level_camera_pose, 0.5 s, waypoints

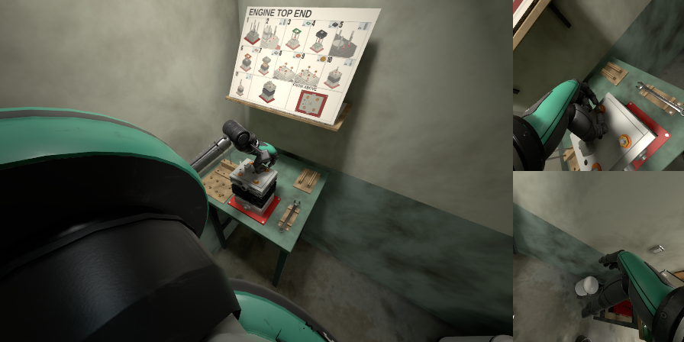R 576 147 -108, 0 100 0, 68 0 73, 96, tips 15 -12 123, 21 106 124, 4 106 125, -13 107 122, -28 104 102. L 32 454 456, 0 100 0, -77 0 -64, 10, tips 18 -29 106, 18 -65 108, 6 -44 74, -10 -41 66, -21 -39 59. Base. Head 43 45. Camera 640, 0 71 70, 100 1 0
R644537223500600500568500573096t500500500i500500500m500500500r500500500l500500500 L508613364500600500423500436010t500500500i500500500m500500500r500500500l500500500 B500500500 E500500

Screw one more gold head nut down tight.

L508613364499600500493500400005t500495500i501505500r500500499l500500499 E501499
